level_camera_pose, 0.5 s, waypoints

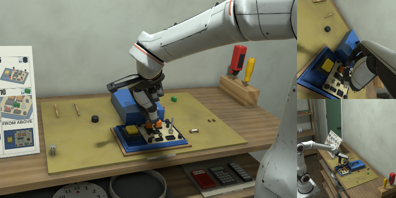R 41 428 808, 33 94 10, -35 3 94, 4, tips 23 48 154, 26 84 157, 9 63 92, -14 60 80, -32 59 73. Base. Camera 1310, 4 41 91, 100 -9 0
R510607452533594510465503594004t500500500i500500500m500500500r500500500l500500500 B500500500

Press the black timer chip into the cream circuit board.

R512599473524596510455502589004t501500501m500498513r500496511l502497510
